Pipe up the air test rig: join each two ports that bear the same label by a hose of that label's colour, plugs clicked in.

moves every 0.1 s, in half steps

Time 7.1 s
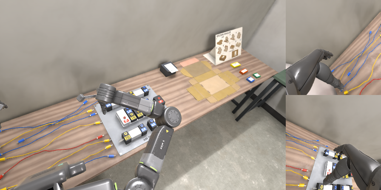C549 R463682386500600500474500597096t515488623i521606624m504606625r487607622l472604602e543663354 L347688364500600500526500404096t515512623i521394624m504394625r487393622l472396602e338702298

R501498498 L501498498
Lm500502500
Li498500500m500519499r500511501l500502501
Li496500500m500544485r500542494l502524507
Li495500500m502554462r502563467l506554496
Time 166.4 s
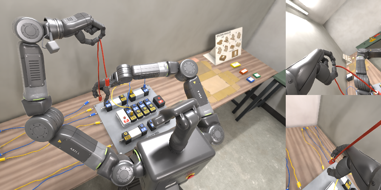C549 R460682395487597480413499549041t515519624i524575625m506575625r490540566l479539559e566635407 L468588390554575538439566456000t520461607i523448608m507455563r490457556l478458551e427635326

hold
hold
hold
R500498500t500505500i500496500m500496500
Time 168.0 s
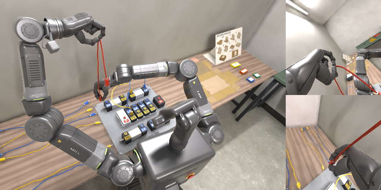C549 R459682396487597480413499549012t515532625i524557626m506560625r490540566l479539559e566636407 L468588390554575538439566456000t520461607i523448608m507455563r490457556l478458551e427635326

Rt500499500i500494500m500501500
Rt500509497i499496498m500497498
Rt502519494i498495497m499493497r500500497l501501498
hold
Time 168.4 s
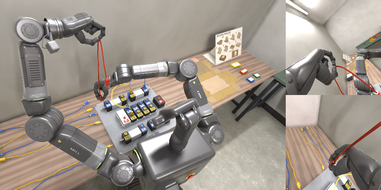C549 R459682396487597480413499549008t515534624i524554625m506560625r490540565l479539559e566636407 L468588390554575538439566456000t520461607i523448608m507455563r490457556l478458551e427635326

Rt502515495i498494497m500493497r500500497l501500497
Rt501514495i498492497m500492496r500500497l500500498
Rl500500498
Rr499500497l500500498
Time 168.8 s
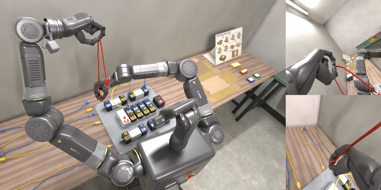C549 R459682396487597480413499549007t516535624i523555625m506559625r491540561l479539556e566636407 L468588390554575538439566456000t520461607i523448608m507455563r490457556l478458551e427635326

hold
R506498500t500514495r500501497l500501498 L505498498499500502500
R520500505502498501500 L516502501497496503500
R538502511502494501500 L530508504494492504500
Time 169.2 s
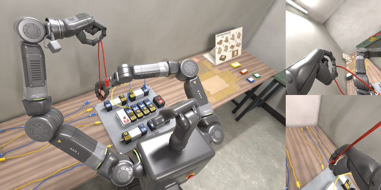C549 R462682396487597480412498548007t516535624i523555625m506559625r490541558l479540553e567636408 L470589390552577538439564453000t520461607i523448608m507455563r490457556l478458551e428635326

R564506518503488499500r500501498l500501498 L549514506491486507500
R581510524504484499500e573508527 L558518510488482511500
R589516525505482498500 L564524512487480512500
R587522524505484498500r499501499l500501499 L562532511485478512500e506484483
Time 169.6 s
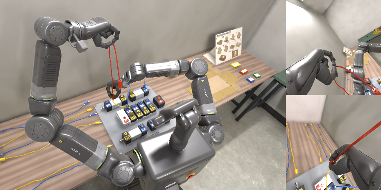C549 R478685402490598482408498538007t516535624i523555625m506559625r490542556l478541551e582638414 L481594393541583537442555441000t520461607i523448608m507455563r490457556l478458551e429633325

R579536523505484498500 L555546506486478510500
R567550519504486499500 L541562504486478510500
R550566513503490499500 L525578500486478510500
R535576510503494499500e531534515 L510586495486478510500
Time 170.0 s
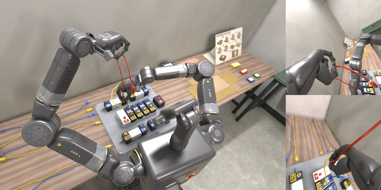C549 R490697406492598484405497530007t516535624i523555625m506559625r490542556l478542551e595645419 L488609394529590533449544426000t520461607i523448608m507455563r490457556l478458551e427633321

R521584505503496499500e511532512 L495594490485480512500
R512586502e500536513 L486596487487480512500
R505588498e495538513 L481598487488480511500
R503586499t499514495i499493497r500501500e492538512 L479596486486480510500
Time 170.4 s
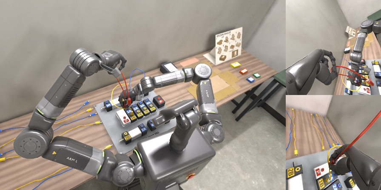C549 R492716407493599485404497529007t516535624i523555625m506559625r490542556l478542551e596653422 L483630392518594528458533415000t520461607i523448608m507455563r490457556l478458551e422638314

R503582499t501515495m500493497e488538511 L479592486486480510500
R503576499e489538509 L481584487486482510500e493514485
R503564499500500500500 L485570488489486509500e489516477
R504548501 L488556492494490506500e491516482
